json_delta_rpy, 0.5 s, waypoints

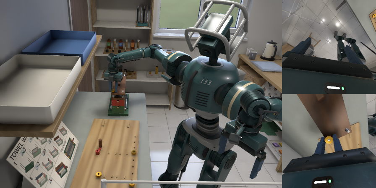R 273 -543 195, 0 0 -100, -71 70 0, 26. L 298 388 370, 0 0 -100, 0 -100 0, 110. Base. Camera 864 690 887, -48 -74 -47, -85 53 4

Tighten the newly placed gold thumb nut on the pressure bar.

{"right": {"position": {"x": 0.0, "y": 0.6, "z": 0.9}, "rotation": {"roll": 0.0, "pitch": 0.0, "yaw": -23.2}, "grip": 0.00}, "left": {"position": {"x": -0.4, "y": 0.3, "z": -0.1}}}
